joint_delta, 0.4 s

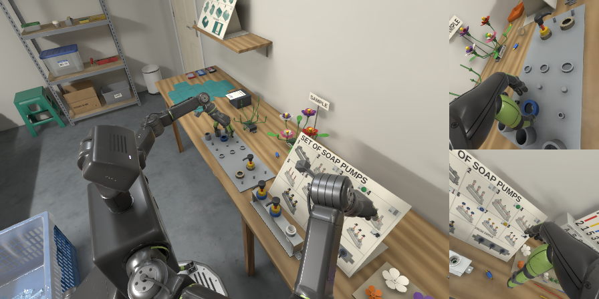R joints 100 55 -63 92 -105 95 -147, 530 -309 270, 0 0 -100, 100 0 0, 96, tips 15 -12 123, 21 106 124, 4 106 125, -13 107 122, -28 104 102. L joints 79 63 -71 55 113 -76 -61, 542 467 51, 0 0 -100, -65 76 0, 51, tips 15 -14 124, 23 -80 126, 6 -80 125, -10 -40 66, -21 -39 59. Torso joints 271. Base. Camera 134 -522 849, 29 71 -65, 89 -45 -9

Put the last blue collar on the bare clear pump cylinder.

L500499500496500499497500t500500500i500500500m500500500r500500500l500500500 B500500500
